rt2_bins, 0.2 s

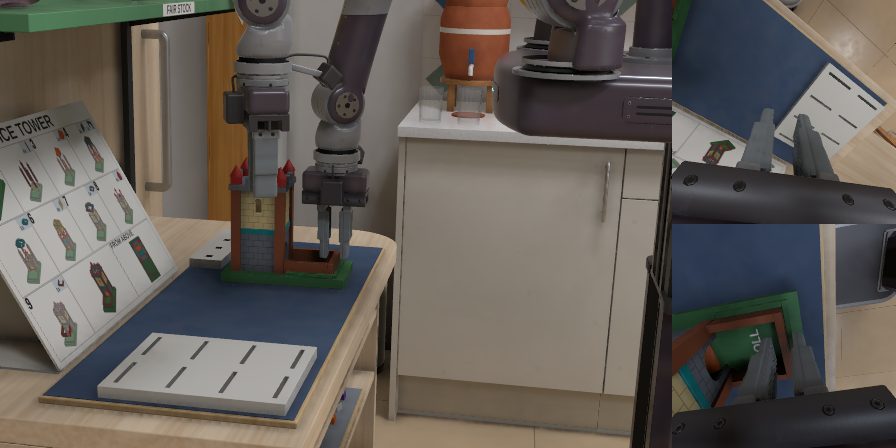R 377 14 57, 0 -1 -100, -100 -4 0, 20. L 420 282 209, 0 0 -100, -42 91 0, 23. Base. Camera 112 1452 467, 18 -95 -25, -98 -19 2

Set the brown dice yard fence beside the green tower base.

0 128 110 141 128 128 116 201 128 128 128 128 128 128 191 128 128 128
